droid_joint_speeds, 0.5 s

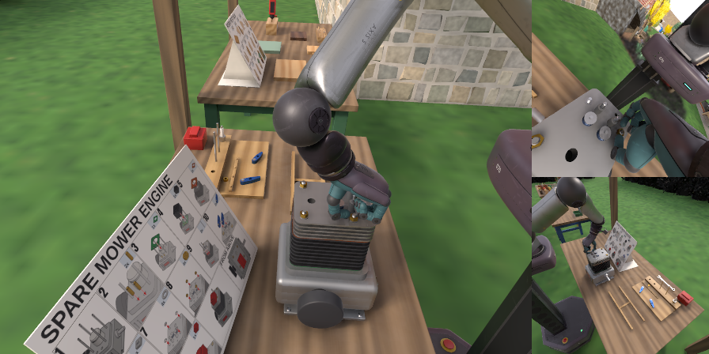R joints 35 59 54 105 139 -83 30, 377 0 214, 0 0 -100, -98 -20 0, 6, tips 17 32 107, 18 63 108, 7 44 74, -10 40 63, -21 39 57. Torso joints 785. Base. Camera 512 459 628, 3 -81 -59, -100 -6 3

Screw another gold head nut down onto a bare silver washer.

[-0.11, -0.03, 0.05, 0.17, -0.37, -0.07, -0.40, 0.93, 0.000, 0.000, 0.000, 0.000, 0.000, 0.000, 0.000, 0.000, 0.000, 0.001, 0.000, 0.005, -0.001, 0.000, 0.003, 0.000, 0.000, 0.000, 0.000]
